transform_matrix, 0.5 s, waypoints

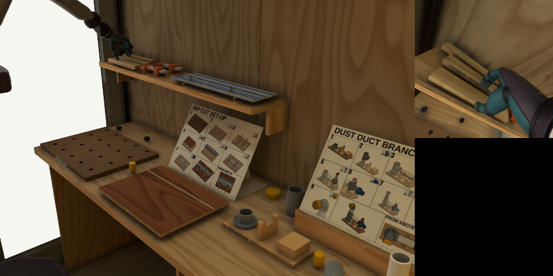R 730 84 432, 18 0 -98, 98 -1 18, 45, tips 15 17 124, 24 77 125, 6 77 125, -10 40 66, -21 39 60. Base. Camera -320 -1731 811, 62 70 -37, 75 -66 -1
matrix: 0.008 0.983 0.184 0.730 1.000 -0.008 0.000 0.084 0.001 0.184 -0.983 0.432; gripper: 0.045; thumb: 0.015 0.017 0.124; index: 0.024 0.077 0.125; middle: 0.006 0.077 0.125; ring: -0.010 0.040 0.066; little: -0.021 0.039 0.060
base: 0.000 0.000 0.000

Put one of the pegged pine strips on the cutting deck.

matrix: 0.015 0.982 0.188 0.733 1.000 -0.016 0.003 0.082 0.006 0.188 -0.982 0.399; thumb: 0.015 0.016 0.124; ring: -0.010 0.040 0.067; little: -0.021 0.039 0.059
